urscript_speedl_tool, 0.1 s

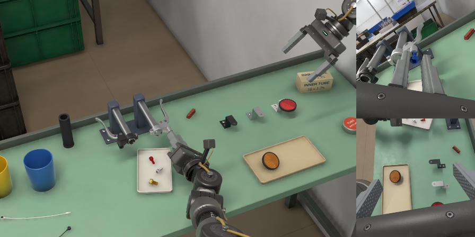R 336 1011 1307, -69 68 -25, -47 -16 87, 110. L -7 1196 1199, -40 5 91, 66 71 25, 19. Camera 1305, 0 68 73, 100 0 0

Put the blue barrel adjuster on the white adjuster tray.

speedl(in_tool([0.000, 0.000, 0.000, 0.00, 0.00, 0.00]), a=5) # right
rq_move(0) # right
speedl(in_tool([-0.001, 0.006, 0.002, 0.00, -0.05, 0.03]), a=5) # left
rq_move(212) # left
